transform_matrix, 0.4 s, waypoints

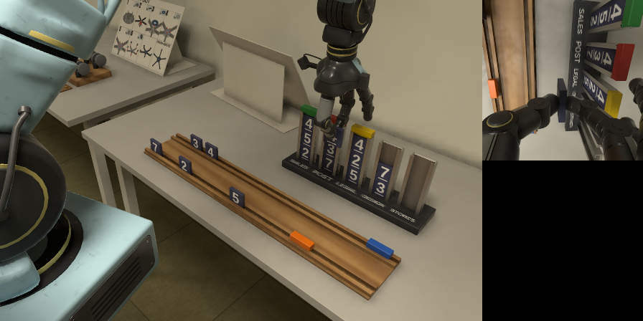R 704 -226 221, 11 -2 -99, 94 -32 11, 2, tips 0 -15 175, 30 95 176, 0 11 177, -30 94 176. Camera -118 -383 678, 74 36 -56, 43 -90 0
matrix: 0.316 0.942 0.111 0.704 0.949 -0.316 -0.024 -0.226 0.012 0.113 -0.994 0.221; gripper: 0.002; thumb: 0.000 -0.015 0.175; index: 0.030 0.095 0.176; middle: 0.000 0.011 0.177; ring: -0.030 0.094 0.176

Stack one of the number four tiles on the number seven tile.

matrix: 0.317 0.942 0.114 0.746 0.948 -0.316 -0.027 -0.332 0.010 0.117 -0.993 0.240; gripper: 0.000; thumb: 0.000 0.007 0.164; index: 0.030 0.095 0.177; middle: 0.000 -0.023 0.157
